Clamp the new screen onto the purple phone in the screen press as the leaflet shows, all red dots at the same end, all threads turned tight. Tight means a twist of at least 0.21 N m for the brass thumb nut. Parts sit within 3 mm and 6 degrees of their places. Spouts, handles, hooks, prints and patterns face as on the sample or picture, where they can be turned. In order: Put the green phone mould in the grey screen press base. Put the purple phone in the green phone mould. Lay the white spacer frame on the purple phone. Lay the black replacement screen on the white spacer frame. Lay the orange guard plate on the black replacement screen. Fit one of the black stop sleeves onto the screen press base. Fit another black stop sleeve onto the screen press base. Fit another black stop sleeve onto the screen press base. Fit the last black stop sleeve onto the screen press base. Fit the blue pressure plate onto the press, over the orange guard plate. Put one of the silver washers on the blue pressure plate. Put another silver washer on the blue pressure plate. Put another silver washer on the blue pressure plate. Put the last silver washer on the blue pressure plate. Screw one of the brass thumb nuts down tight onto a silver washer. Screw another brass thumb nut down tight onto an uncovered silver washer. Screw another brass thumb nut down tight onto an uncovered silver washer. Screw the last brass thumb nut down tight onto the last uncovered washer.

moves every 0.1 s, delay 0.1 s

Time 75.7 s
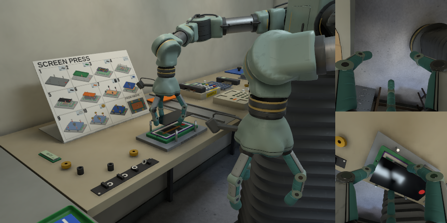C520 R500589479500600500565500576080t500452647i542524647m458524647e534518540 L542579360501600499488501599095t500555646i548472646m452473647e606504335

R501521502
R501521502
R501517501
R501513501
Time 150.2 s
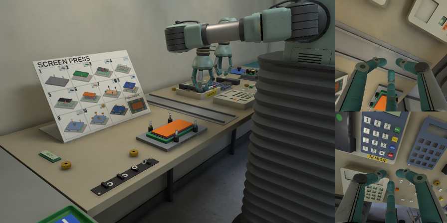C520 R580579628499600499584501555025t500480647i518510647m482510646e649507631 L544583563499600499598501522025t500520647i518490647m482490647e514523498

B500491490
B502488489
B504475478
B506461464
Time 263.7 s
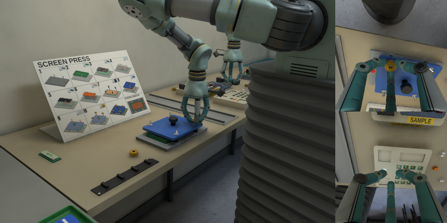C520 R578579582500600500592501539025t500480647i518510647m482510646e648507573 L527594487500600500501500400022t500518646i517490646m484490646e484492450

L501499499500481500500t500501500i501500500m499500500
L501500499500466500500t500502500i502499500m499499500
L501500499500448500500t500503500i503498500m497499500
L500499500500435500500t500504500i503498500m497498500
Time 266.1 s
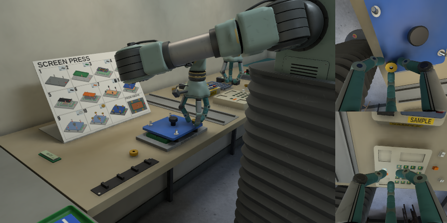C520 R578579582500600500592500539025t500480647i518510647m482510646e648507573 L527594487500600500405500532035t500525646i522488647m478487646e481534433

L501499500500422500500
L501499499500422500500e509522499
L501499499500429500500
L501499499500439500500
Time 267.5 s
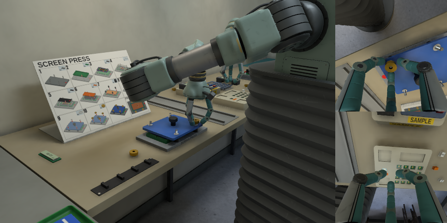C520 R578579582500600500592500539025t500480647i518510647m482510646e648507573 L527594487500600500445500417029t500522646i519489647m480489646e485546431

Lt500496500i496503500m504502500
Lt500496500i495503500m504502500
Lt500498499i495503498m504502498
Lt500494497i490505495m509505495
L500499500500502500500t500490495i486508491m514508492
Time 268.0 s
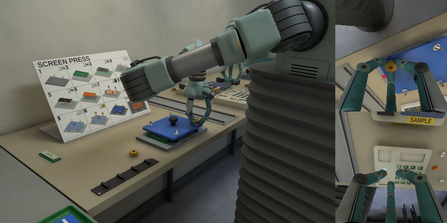C520 R578579582500600500592500539025t500480647i518510647m482510646e648507573 L527594487500600500445500417023t500519646i516491647m483490647e485546431

L500499499500514500500
L500498499500530501500
L500498499500549501500m513506494
L501498499500563500500i487508493
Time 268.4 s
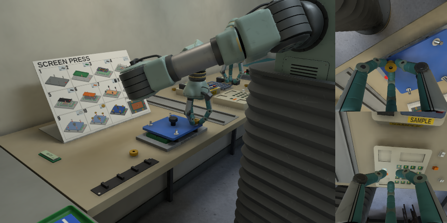C520 R578579582500600500592500539025t500480647i518510647m482510646e648507573 L527594487500600500426500433022t500518646i516490646m483491646e484543432

L501498499500572500500
L501498499500577500500
L501498499500579500500t500493497i490508495m512504495
L501498499500579500500t500495498i492507496m510502496
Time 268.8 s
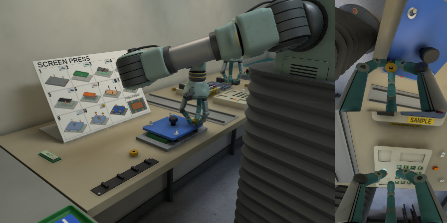C520 R578579582500600500592500539025t500480647i518510647m482510646e648507573 L527594487500600500400500507022t500519646i516490646m483491646e481536433

L501498499500579500500
L501498499500579500500t500493497i490507495m511503495
L501498499500579500500t500494497i491506495m509503496
L501498498500579500500
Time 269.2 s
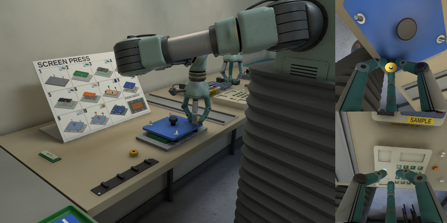C520 R578579582500600500592500539025t500480647i518510647m482510646e648507573 L527594487500600500440500580022t500519646i516491646m483491646e480528435

L501498498500579500500t500492497i490506495m511503496
L501498498500579500500m511503495
L501498499500579500500t500491496i489507494m512504494
L501498499500579500500t500490495i488508493m513504494
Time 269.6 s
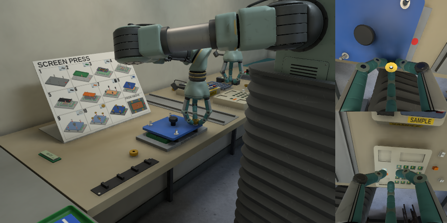C520 R578579582500600500592500539025t500480647i518510647m482510646e648507573 L527594487500600500520500598022t500519646i516491646m483491646e479521437

L500498499500579500500e500474510
L500498498500579500500
L500498498500579500500i487508493
L500498499500579500500
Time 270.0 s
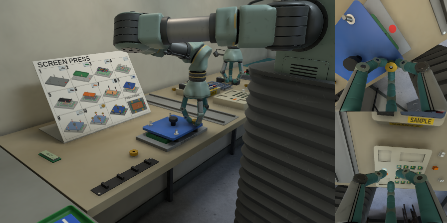C520 R578579582500600500592500539025t500480647i518510647m482510646e648507573 L527594487500600500582500558022t500519646i516491646m484491646e479515440

L500498499500579500500
L500498499500579500500
L501498499500579500500e505473514
L501498499500579500500
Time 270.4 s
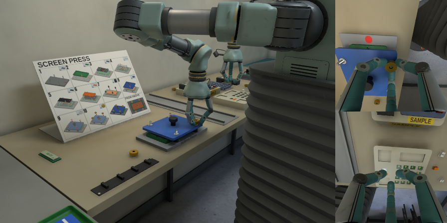C520 R578579582500600500592500539025t500480647i518510647m482510646e648507573 L527594487500600500594500466022t500519646i516491646m484491646e480505444

L501498499500579500500
L500498499500578500500
L500498499500571500500e505485509
L500498499500562500500
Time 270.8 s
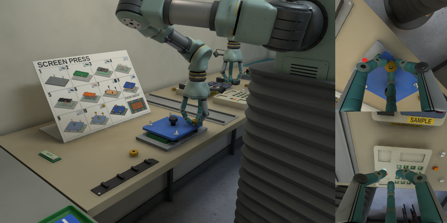C520 R578579582500600500592500539025t500480647i518510647m482510646e648507573 L527594487500600500546500411022t500519646i516491646m484491646e482499447

L501498499500543500500
hold
hold
hold
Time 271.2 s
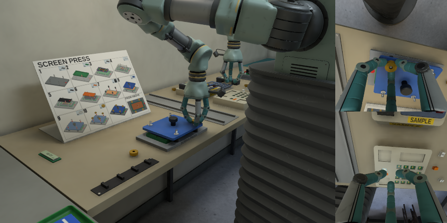C520 R578579582500600500592500539025t500480647i518510647m482510646e648507573 L527594487500600500502500400022t500519645i516491646m484491646e483496449

L501498499500501500500
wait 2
L501498499500498500500t500493497i490507495m511503496
L501498499500494500500t500497499i496503498m504501498
L501498499500481500500t500501500i501500500m499500500
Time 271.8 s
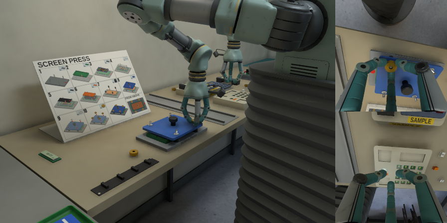C520 R578579582500600500592500539025t500480647i518510647m482510646e648507573 L527594487500600500502500400022t500519646i516491646m483491646e483496449

L500498499500466500500t500502500i502499500m498499500
L500498499500449500500t500503500i502498500m498499500
L500499499500436500500t500503500i502498500m497499500
L500499498500427500500t500502500
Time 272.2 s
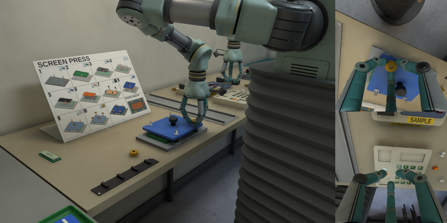C520 R578579582500600500592501539025t500480647i518510647m482510646e648507573 L527594487500600500538500408028t500522646i519490647m481489646e481500446

L501500498500423500500i503498500m498499500
L501499499500422500500t500501500m498499500
L501499499500422500500t500502500m499499500
L501499499500421500500m499499500
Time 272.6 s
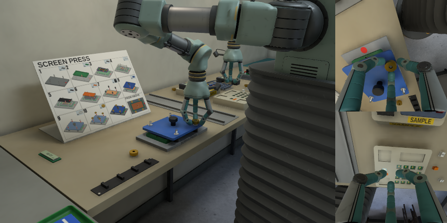C520 R578579582500600500592500539025t500480647i518510647m482510646e648507573 L527594487500600500589500455032t500524646i522488647m479488646e480506443

L501499499500421501500t500501501
L501499499500421500500
L500499499500422500500
L500499499500422500500
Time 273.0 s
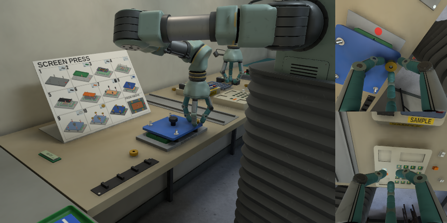C520 R578579582500600500592500539025t500480647i518510647m482510646e648507573 L527594487500600500588500548035t500525647i522488647m478488646e479516439

L500499499500422500500
L501499499500421500500
L501499499500421500500
L501499499500421500500
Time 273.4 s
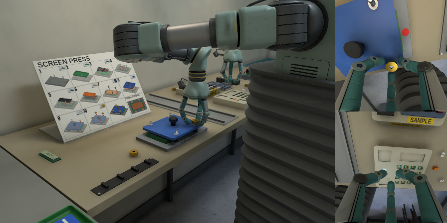C520 R578579582500600500592500539025t500480647i518510647m482510646e648507573 L527594487500600500533500594035t500525647i522488647m478488646e479522437

L501499499499422500500
L501499499499422500500
L501499500500422500500
L500499500500421501500
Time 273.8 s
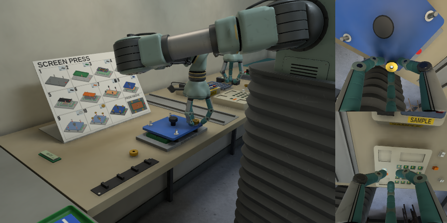C520 R578579582500600500592500539025t500480647i518510647m482510646e648507573 L527594487500600500442500581035t500525647i522488647m478488646e480532434

L501499499500421501500
L501499499500421500500
L501499499500422500500
L501499499500422500500
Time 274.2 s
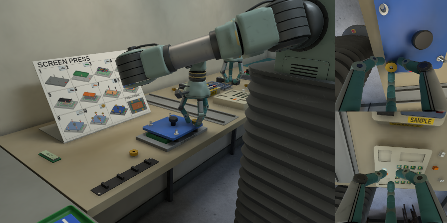C520 R578579582500600500592500539025t500480647i518510647m482510646e648507573 L527594487500600500402500520035t500525647i522488647m478488646e482538433

L500499499500423500500
L500499499500430500500e506515499
L500499499500440500500
L501499500500460500500
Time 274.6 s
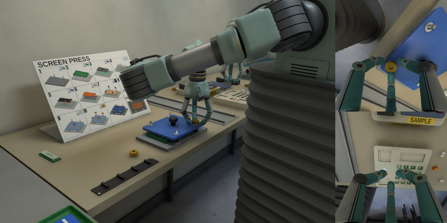C520 R578579582500600500592500539025t500480647i518510647m482510646e648507573 L527594486500600500424500435035t500525647i522488647m478488646e485546431

L501498500500478500500
L501499499500491500500
L501499499
hold
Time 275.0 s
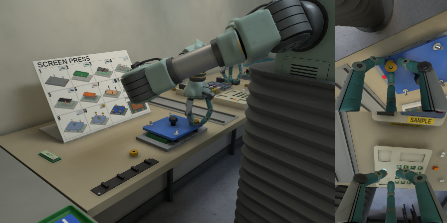C520 R578579582500600500592500539025t500480647i518510647m482510646e648507573 L527594487500600500444500417035t500525647i522488647m478488646e485547431

hold
Lt500495500i496502500m503501500
Lt500494500i495502500m504502500
Lt500494500i495502500
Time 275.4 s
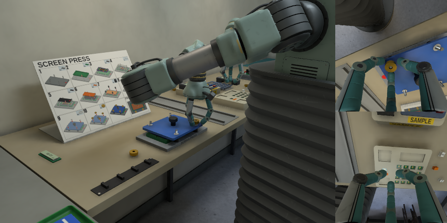C520 R578579582500600500592500539025t500480647i518510647m482510646e648507573 L527594487500600500445500417029t500521647i520489647m480488646e485547431

Lt500494500i495503500m504502500
Lt500499500i495503500m504502501
Li500500499m501501500
Lt500494497i494503497m505503497
Lt500489495i489506494m510506494
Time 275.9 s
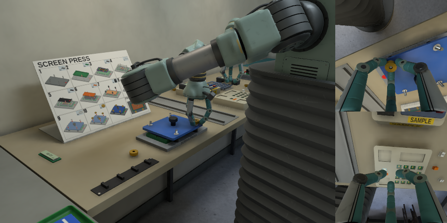C520 R578579582500600500592500539025t500480647i518510647m482510646e648507573 L527594487500600500445500417024t500520647i518490647m482490647e485547431

L500499499500502500500m509505495
L500498500500515500500t500491496
L501498500500532500500
L501498500500551500500
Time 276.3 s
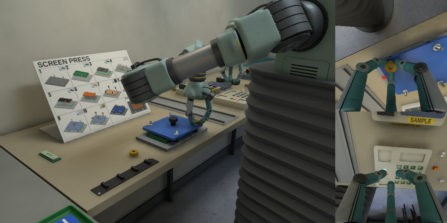C520 R578579582500600500592500539025t500480647i518510647m482510646e648507573 L527594486500600500439500421022t500518647i516490646m483490646e485546431

L501498500500565500500
L501498500500573500500
L501498500500577500500t500490496i489507495m511506495
L501498499500578500500t500489495i488508494m513507494
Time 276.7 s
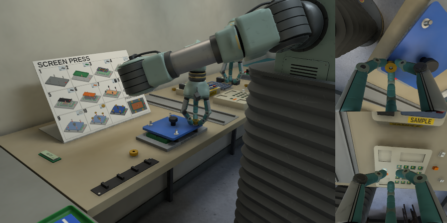C520 R578579582500600500592500539025t500480647i518510647m482510646e648507573 L527594487500600500406500467022t500518647i516490646m483490646e483541432

L501498499500579500500t500488495i487509493m513507493
L501498499500579500500i487508493
L502498499500579500500t500491497i491505496m509505496
L502498499500579499500
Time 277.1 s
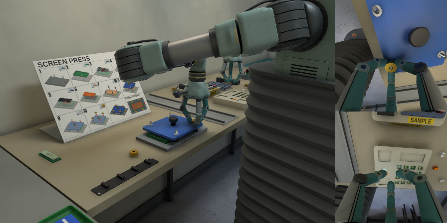C520 R578579582500600500592500539025t500480647i518510647m482510646e648507573 L527594487499600500419500558021t500518647i516491646m483491646e480531435

L502498498500579499500t500490496i490506495m511505495
L501499498500579500500t500489495i489507494m512506494
L502499498500579500500t500487494i487508493m514506493e498472510
L502499498500579500500
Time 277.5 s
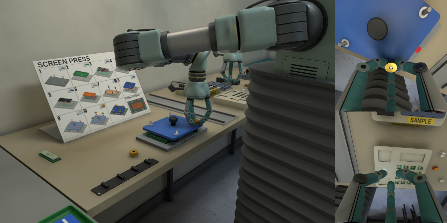C520 R578579582500600500592500539025t500480647i518510647m482510646e648507573 L527594487500600500480500598022t500518647i516491646m483491646e479525436

L501498498500579500500t500488494
L501499497500579500500
L501498497500579500500
L501498497499579500500m512507494
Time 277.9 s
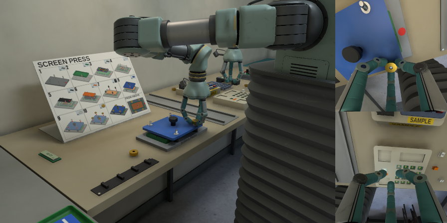C520 R578579582500600500592500539025t500480647i518510647m482510646e648507573 L527594487500600501569500572021t500518647i516491646m483490646e479515440

L500498498499579500500
L500499498499579500500
L500499498500579500500
L500498498500579500500
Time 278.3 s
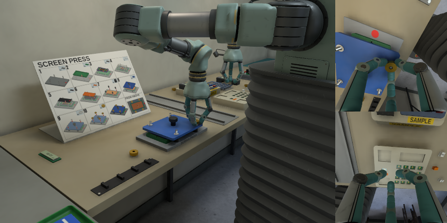C520 R578579582500600500592501539025t500480647i518510647m482510646e648507573 L527594487500600500600500506021t500518647i516491646m483490646e480509442

L500498498500579500500
L500498498500579500500
L499499498500578500500
L499498499500571500500e505484509
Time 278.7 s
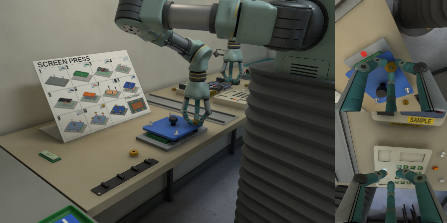C520 R578579582500600500592501539025t500480647i518510647m482510646e648507573 L527595487500600500562500422021t500518647i516491646m483490646e481500447

L500498499500560500500
L500498499500540500500
L500498499500522500500t500490496i488505494m510507495
Lt500492497i490504496m508506496
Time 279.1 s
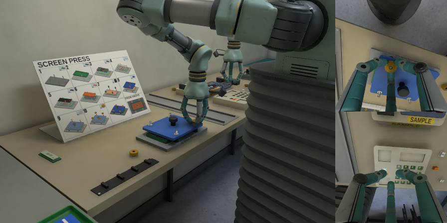C520 R578579582500600500592501539025t500480647i518510647m482510646e648507573 L527595487500600500506500400021t500518646i516491646m483490646e482497448

Lt500491496i490505495m509506495
Lt500490495i489507494m511507494
Lt500489495i487508493m513507493
Lt500491496i490506495m510506495
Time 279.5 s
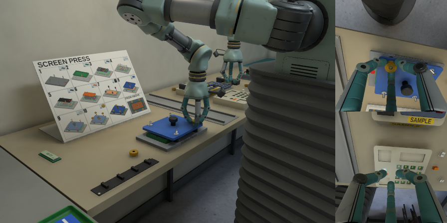C520 R578579582500600500592501539025t500480647i518510647m482510646e648507573 L527594487500600500501500400022t500518647i516490647m483491646e483496448

L500498499500498500500t500497499i496502499m503502499
L500498499500494500500t500501500i501499500m499500500
L500499499500481501500t500502500i502499500m498499500
L500499499500466501500t500503500i502498500m497499500
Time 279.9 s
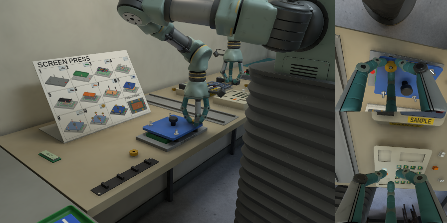C520 R578579582500600500592501539025t500480647i518510647m482510646e648507573 L527594487500600500504500400025t500519647i518490647m482490646e482497448

L501499499500449501500t500504500i503497500m496498500
L501499499500436500500t500506499i504497499
L501499499501427500500i503498499
L500499499501423500500t500502500i502499500
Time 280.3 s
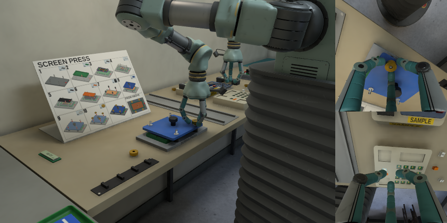C520 R578579582500600500592501539025t500480647i518510647m482510646e648507573 L527594487500600500555500417034t500525646i521487647m478488646e481503445

L500499499500422500500
L500499499500422500500
L501499499500422500500
L501499499500421500500
